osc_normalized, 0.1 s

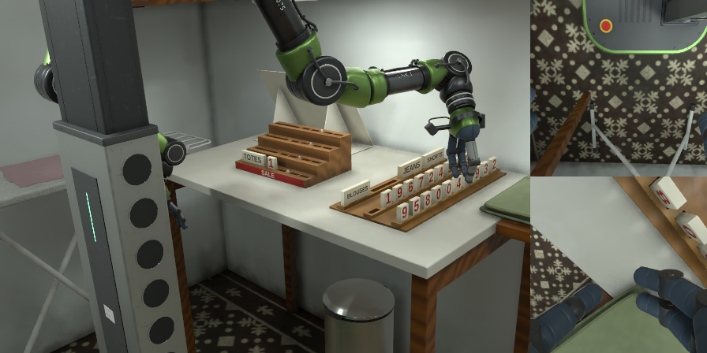R 517 -462 974, 2 -7 -100, 61 79 -4, 26, tips 0 -22 146, 12 21 147, -12 21 147. L 90 224 772, 3 -1 -100, -100 9 -3, 126, tips 0 75 145, 12 -74 147, -12 -74 147. Base. Camera -580 -1041 1398, 61 72 -33, 74 -67 -7

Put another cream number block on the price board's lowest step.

[0.001, -0.003, -0.002, 0.000, 0.000, 0.000, 0.59, 0.000, 0.000, 0.000, 0.000, 0.000, 0.000, 0.000, 0.000, 0.000, 0.000, -0.004, 0.001, 0.000, 0.000, 0.000, -1.00, 0.000, 0.000, 0.000, 0.000, 0.000, 0.000, 0.000, 0.000, 0.000, 0.050, -0.117, 0.082]
